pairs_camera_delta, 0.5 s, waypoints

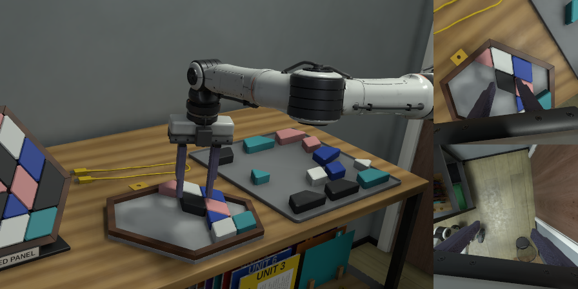R 909 -190 1880, -11 91 39, 92 -5 39, 128. L -48 98 1373, -11 91 39, 98 2 21, 53. Base. Camera 692, 11 -91 -39

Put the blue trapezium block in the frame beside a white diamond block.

R: position x=+1 y=+1 z=+0 | L: position x=+52 y=-33 z=+40 rotation rx=-0.7 ry=+6.8 rz=+3.1 grip=+5 | base forward=+0 left=+0 turn_left=+0.0
